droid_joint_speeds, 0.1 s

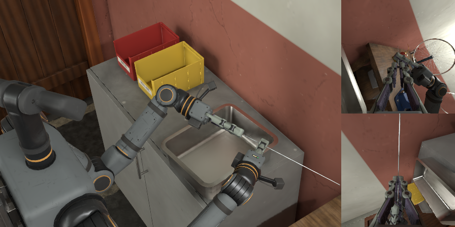R joints 14 -4 111 35 -60 72, 638 -78 264, 80 54 -25, -35 9 -93, 0. L joints 23 -7 104 53 -78 -170, 600 -7 286, 48 -84 -26, -37 -46 81, 6. Torso joints 718. Camera -61 -872 1382, 34 65 -68, 85 -52 -8

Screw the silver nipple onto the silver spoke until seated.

[0.00, 0.00, 0.00, 0.00, 0.00, 0.00, 1.00, 0.00, 0.00, 0.00, 0.00, 0.00, 0.00, 0.88, 0.000]
